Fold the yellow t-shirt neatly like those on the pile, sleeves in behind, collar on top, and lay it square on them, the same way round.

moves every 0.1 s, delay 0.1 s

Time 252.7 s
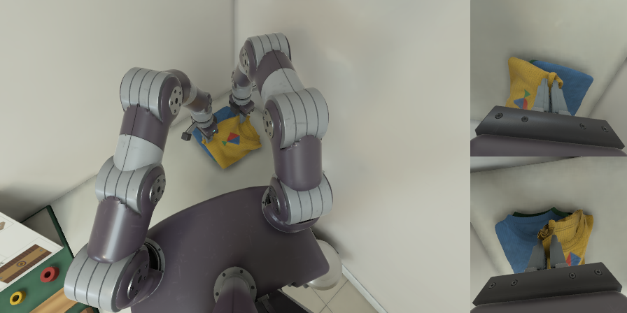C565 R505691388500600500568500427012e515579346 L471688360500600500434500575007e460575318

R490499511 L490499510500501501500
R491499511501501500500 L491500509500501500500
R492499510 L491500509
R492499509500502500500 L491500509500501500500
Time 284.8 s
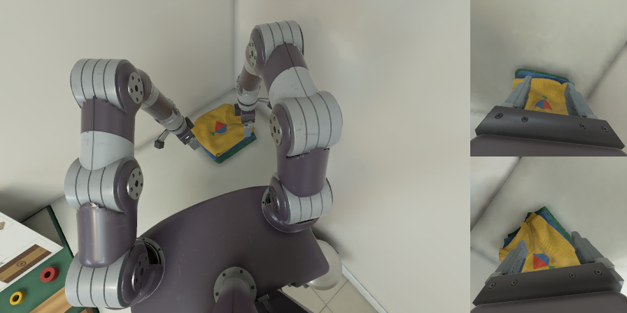C565 R511685374500600500503500400088e518568339 L456686357514598511437501578066e446568317

R505502490500516499500 L507499507501501500500
R505503490501517499500 L507498508501501500497
R506504489500518500500 L507499507
R506505489500518500500 L507499508500500499500
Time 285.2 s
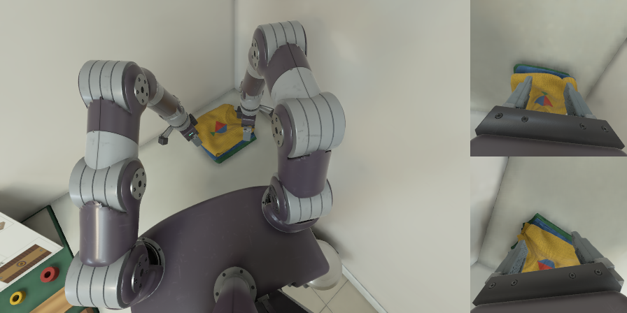C565 R513686370500600500477500403088e520568338 L459686361514598511438500579063e448570317

R505507489500518500500 L508499509
R504510489500519500500 L508499510
R504511489500519500500 L508500510501501500500
R504512489500518500500 L509501510501501499500
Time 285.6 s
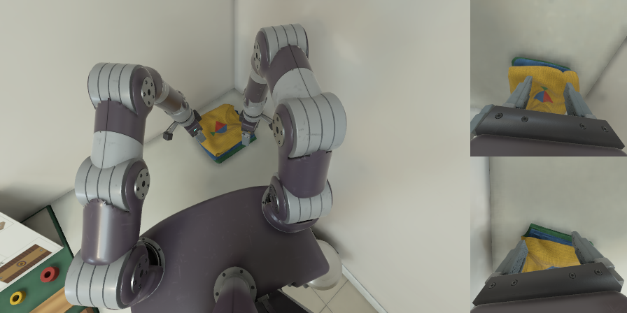C565 R515691366500600500451500413088e520570339 L463686365515598511439500579063e450573319

R503512490500517499500 L510501510
R502513491500517499500 L509501510501500500497
R501512494500516500500 L509501511501501500500
R500511496501515500500 L509502511
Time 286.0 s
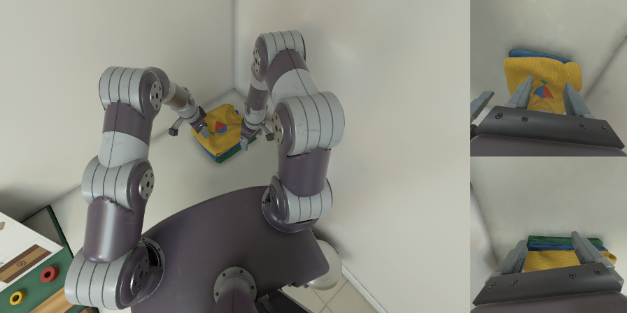C565 R517697363500600499430500428088e520574340 L467688370516598512439500579060e452576320

R500511497501509500500 L509502510
R500510498 L509502509501500499500
R500509499500500500500 L508502509
R499509499 L507502508
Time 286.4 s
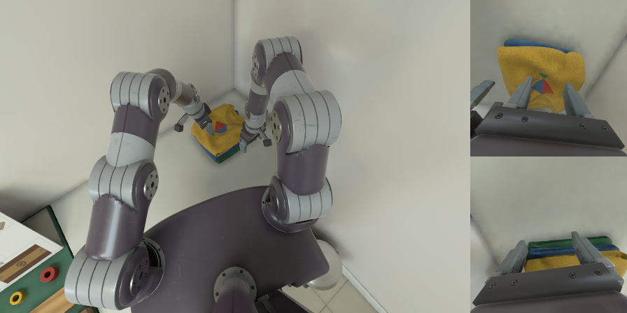C565 R517702363500600500424500435088e520578342 L471689376517598512440500580060e454581321

R499508499 L506501507
R500507498 L506501506
R500505499 L505500505
R499504499 L504500503
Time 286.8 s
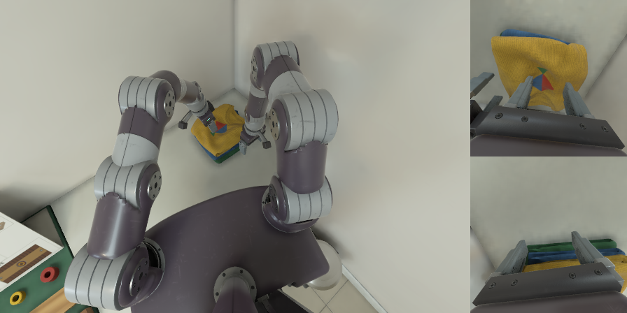C565 R517705362500600500425500434088e520581343 L474690378517598512440500580060e456584322

R499502499 L502499502501501500500
hold
hold
hold
hold
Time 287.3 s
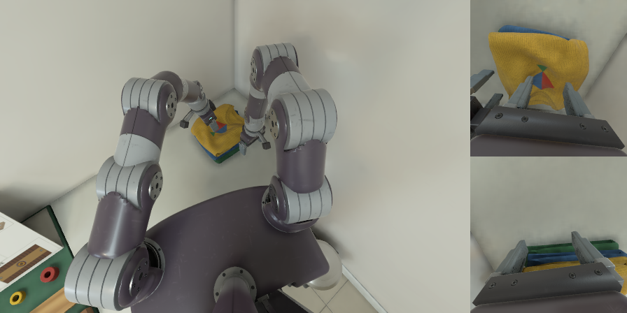C565 R517706362500600500425500434088e520582343 L474690379517598513440500580060e456585322

hold
L498499499
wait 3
R500501499 L500501498
R500504499 L500503499
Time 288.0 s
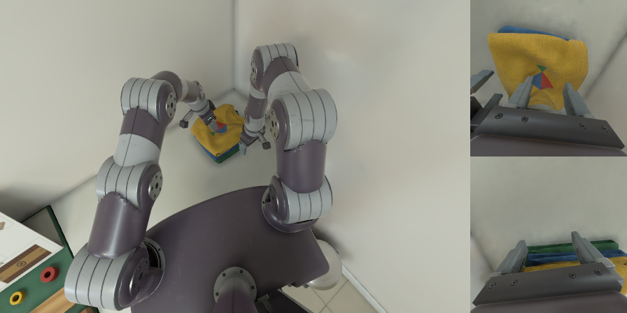C565 R517706363500600500425500434088e520582343 L474690379517598513440500580060e456585322

R499506499 L500506499
R499508499 L500508499
R499508500 L500509500
R499508500 L499509500
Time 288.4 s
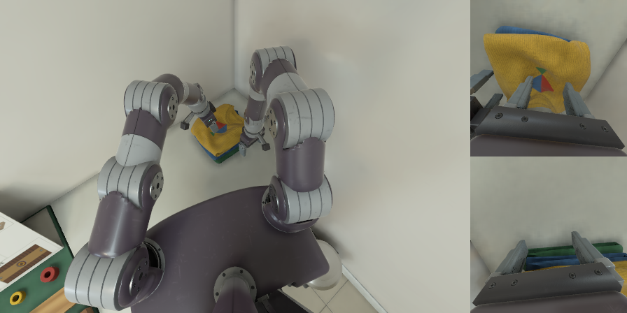C565 R517710363500600500425500434088e520586344 L474694379517598513440500580060e456588323

R499507500 L499509499
R498506500 L500509499500499499500
R498504500 L500509499
R498502501 L500508500500500500500
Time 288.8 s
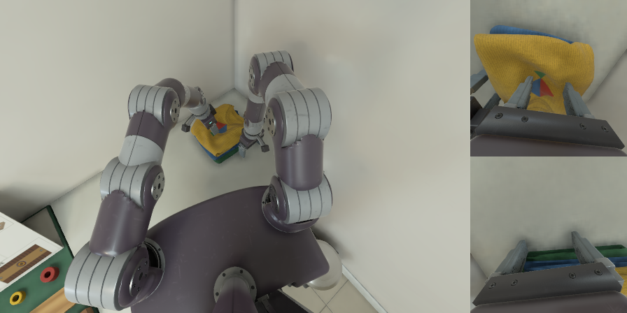C565 R516713363500600500425500434088e519588345 L474698379517598512440501580060e456592324

R499501501 L500506500
R499501500 L500504499
L499502499
L499500499
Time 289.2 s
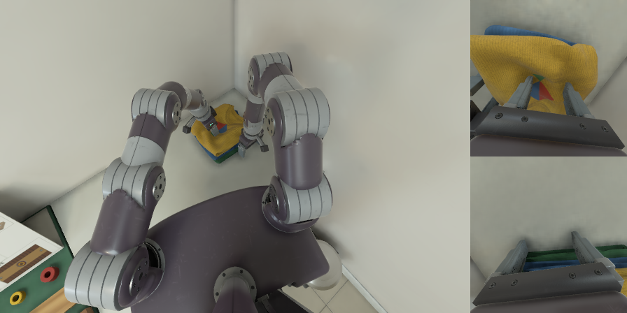C565 R516714364500600500425500434088e519589345 L474701380517598512440500580060e456594324

hold
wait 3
L500500499
L500502499
L500504499
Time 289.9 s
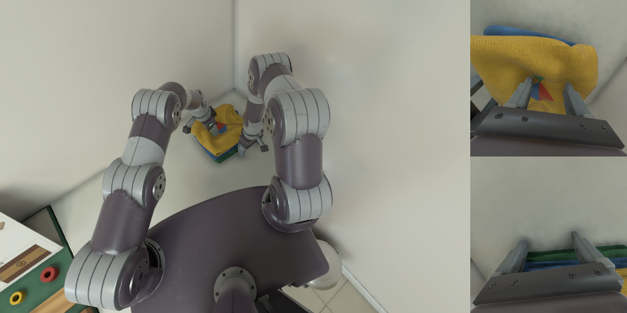C565 R516714364500600500425500434088e519589345 L474701380517598512440500580060e456595324

L500504499
L501504499
L501504499
L500503499
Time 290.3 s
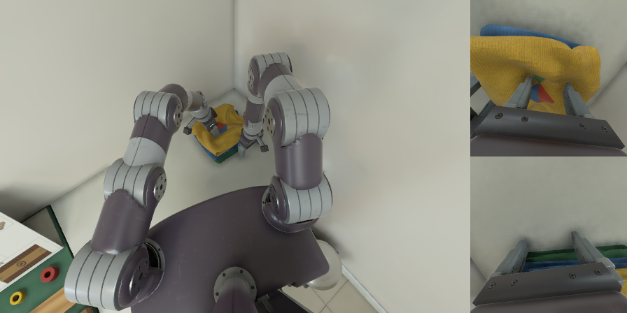C565 R516714364500600500425500434088e519589345 L475703380517598513440500580060e457597324

L500502499
L500502499
L500503499
hold
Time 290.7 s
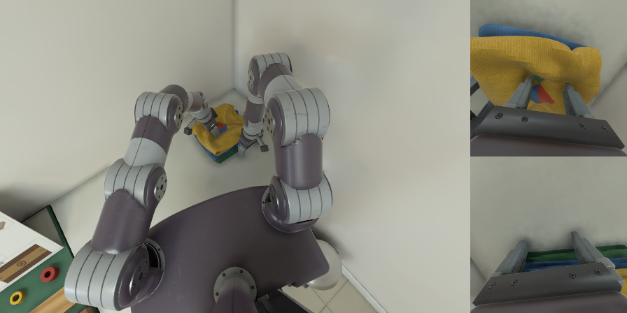C565 R516714364500600500425500434088e519589346 L475703380517598513440500580060e457597325

hold
hold
L500503499
hold
L500503499
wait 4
L501503498499500499500
hold
L501503497499499499500
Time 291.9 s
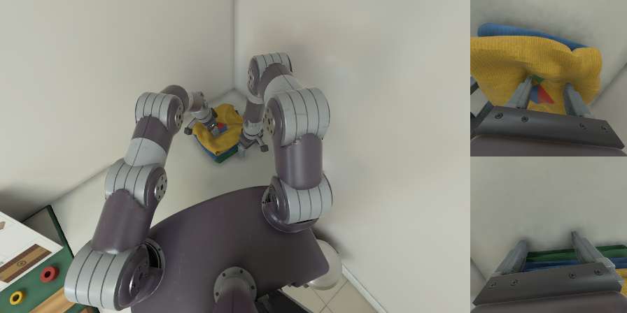C565 R516714364500600500425500434088e519589346 L475703381516598513439499580060e457597325

L502503496
L503504494499499499497
L503503493499498499509
L503503492
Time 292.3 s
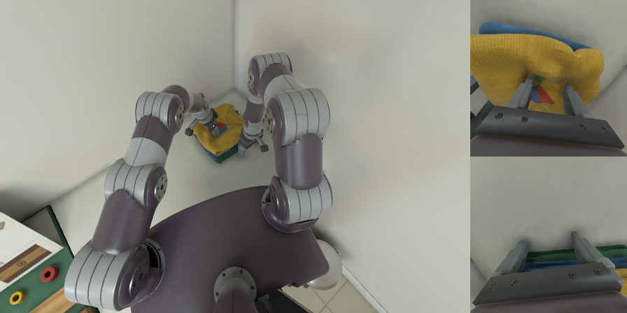C565 R516714364500600500425500434088e519589346 L476703379516598514437499578059e458596324

L503504492498498499500
L503504493
L503504493499498500500
L503504492
